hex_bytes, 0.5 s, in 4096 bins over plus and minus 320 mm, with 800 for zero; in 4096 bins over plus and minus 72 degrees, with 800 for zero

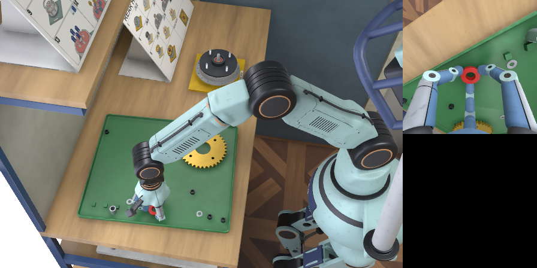R -120 1235 641, 0 100 0, -42 0 91, 32, tips 0 -23 147, 22 13 146, -20 12 146. Base. Camera 1255, 1 81 59, 100 -1 0

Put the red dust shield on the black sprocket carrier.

73E8C56B57FE7FC828E0C800800800800800800800800800800800800
